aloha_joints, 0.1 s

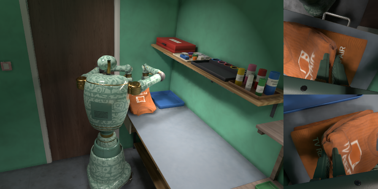R joints 112 45 -101 88 -119 118 63, 523 -286 210, -11 -6 -99, -86 -49 13, 8. L joints 106 -7 -90 74 138 -108 55, 434 -116 211, -11 -6 -99, 87 48 -12, 8. Torso joints 290. Base. Camera -1637 -507 1107, 90 11 -42, 14 -99 5
[1.856, -0.115, -1.565, 1.298, 2.408, -1.883, 0.956, 0.07, 1.962, 0.793, -1.759, 1.545, -2.082, 2.062, 1.097, 0.07, 0.290, 0.000, 0.000, 0.000]

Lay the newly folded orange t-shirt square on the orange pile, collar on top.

[1.838, -0.103, -1.564, 1.285, 2.399, -1.882, 0.931, 0.06, 1.946, 0.765, -1.763, 1.510, -2.083, 2.055, 1.093, 0.06, 0.290, 0.000, 0.000, 0.001]
